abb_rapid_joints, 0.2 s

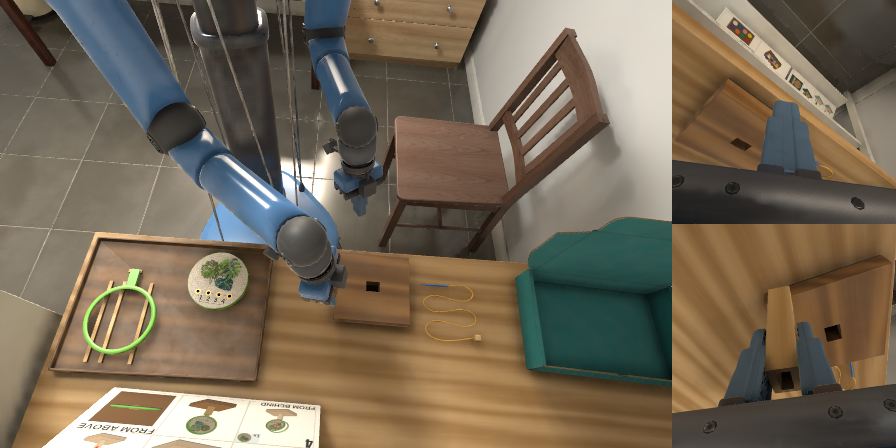R joints -36 27 74 7 -88 -31, 515 139 132, 9 23 -97, -92 38 1, 25. L joints 2 -27 129 -5 -88 18, 324 242 112, 25 9 -96, -35 94 0, 0. Torso joints 772. Base. Camera 727 65 857, -44 14 -89, 18 98 6
T_ROB_R: MoveAbsJ [-36.3,26.6,73.5,7.5,-88.2,-30.6], vmax, fine, tool0;
T_ROB_R: g_MoveTo 25.4;
T_ROB_L: MoveAbsJ [1.7,-26.5,128.9,-4.8,-87.9,18.3], vmax, fine, tool0;
T_ROB_L: g_MoveTo 0.0;
Set_torso [772.3];
Set_base [0.0,0.0,0.0];

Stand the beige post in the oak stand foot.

T_ROB_R: MoveAbsJ [-40.6,31.2,66.4,8.4,-85.0,-35.2], vmax, fine, tool0;
T_ROB_R: g_MoveTo 0.3;
T_ROB_L: MoveAbsJ [1.8,-26.6,128.9,-4.8,-87.9,18.2], vmax, fine, tool0;
T_ROB_L: g_MoveTo 1.1;
Set_base [-0.1,-0.1,0.0];
